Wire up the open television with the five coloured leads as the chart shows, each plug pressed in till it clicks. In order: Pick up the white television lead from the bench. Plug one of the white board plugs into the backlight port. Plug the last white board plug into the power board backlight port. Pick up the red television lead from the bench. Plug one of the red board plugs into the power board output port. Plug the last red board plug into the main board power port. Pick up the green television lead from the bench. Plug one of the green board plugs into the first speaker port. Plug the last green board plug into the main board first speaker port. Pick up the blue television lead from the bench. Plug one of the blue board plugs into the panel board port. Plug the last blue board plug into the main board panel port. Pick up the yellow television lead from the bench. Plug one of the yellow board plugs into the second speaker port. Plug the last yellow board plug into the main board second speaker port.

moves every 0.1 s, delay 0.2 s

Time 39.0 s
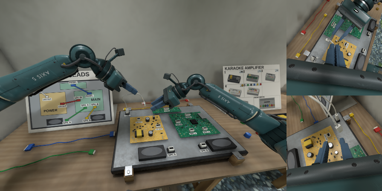C530 R512570348424564511513500599030e607562298 L492548344563571531544500410002e397535290

L503501495500489500500
L503500496499492500500
L502500497499494500500
L501500498500496500500
hold
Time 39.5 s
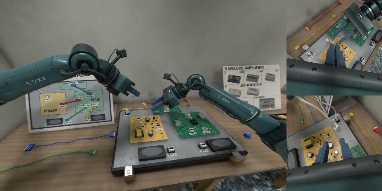C530 R512570348424564511513499599030e608563298 L494548341554571545564500423002e398530289

hold
hold
hold
hold
hold
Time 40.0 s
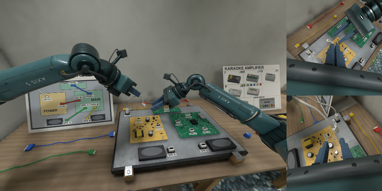C530 R512570348424564511514499599030e607563298 L494548341553571547567500426002e398530289

R497500501500508500500
R494499502500516500500
R492497502500517500500
R492498502500517500500
R491499502502517500500
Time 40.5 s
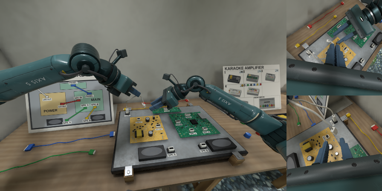C530 R511570348426564520525500597030e608562298 L494548341553571547567500425002e398530289

R490499503505516499500
R489500505510513497500
R488501506513510496500
R487501507515509496500
R489501506514508496500
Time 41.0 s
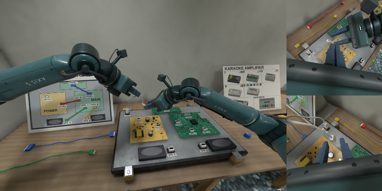C530 R505569350437563546553491584030e605561300 L494548341553571547567500426002e398530289

R493501503509505498500
hold
hold
hold
R500500500500500500470
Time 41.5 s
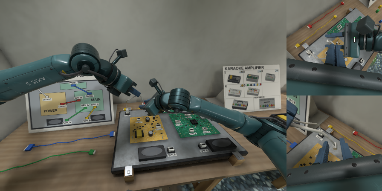C530 R501570352446555564562473574030e600564304 L494548341553571547567500425002e398530289

hold
hold
hold
hold
hold
R499500498 L499501498
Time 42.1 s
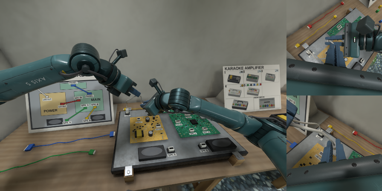C530 R501570352446555564562473574009e600564304 L494548341553571547567500425002e398530289

R495503488 L496507490
R491506478 L492513481
R489507474499497500500 L490515477
R490508476497493499500 L490515477
R493507484495489499500 L490516477
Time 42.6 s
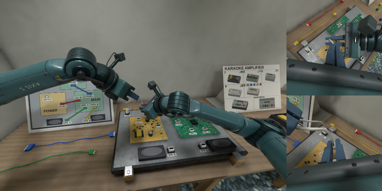C530 R499571347446555564562474574009e598566304 L493551336553570548567500426002e395531287

R496505492494485500500 L491515479
R499503496494484500500 L495509487
R500503497494484500500
R499503497494484500500
R499503497494484500500
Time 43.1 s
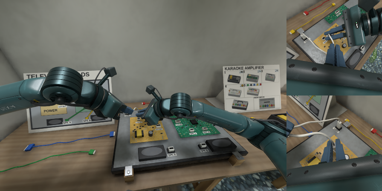C530 R495575339435560546543480588009e601565303 L488558326553570548567500426002e388535281

R499503497494484500500
R499503497495485500500e499496502
R498503497495484500500
R498504496494484499500
R499504496494484499500
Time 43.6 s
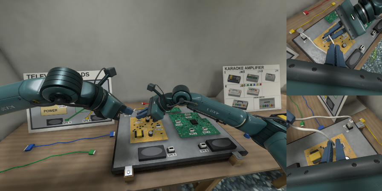C530 R495576338425564517514490598009e602563302 L488558326553571547567500426002e388535281

R499503497494485500500
R499502498497491500500
R499501499499497500500
hold
hold
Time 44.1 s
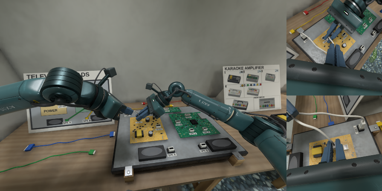C530 R494578336424565491487500599009e597564305 L488559326553571547567500426002e388535281

R500501514500500501500 L498502510
R499503526500501502500 L497504518
R499505519 L498505517e502501502
R500505506 L499504512
R500504501 L500503506
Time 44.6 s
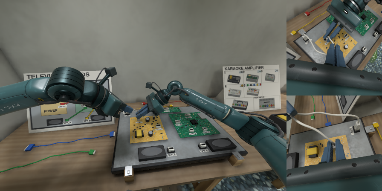C530 R494578342423563490487500599009e595565307 L487559330553571547567500425002e388536282

R499504500 L500505501
R499504499 L500505500
R499504499 L500504500
R499503500 L500504500
R499504499 L500504500
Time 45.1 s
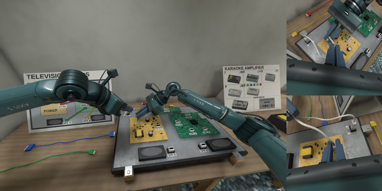C530 R493581343423563491488500599009e594566307 L487562333553571547567500426002e388537282

R499505499 L500503500
R500506499
R501506499
R503506499
R504506499
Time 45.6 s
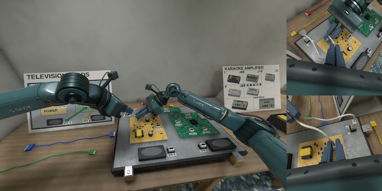C530 R493582343422563491488499599009e594567307 L487563333553571547567500426002e388538282

R505506499
R503507499
R501508499
R499509499
R498510499
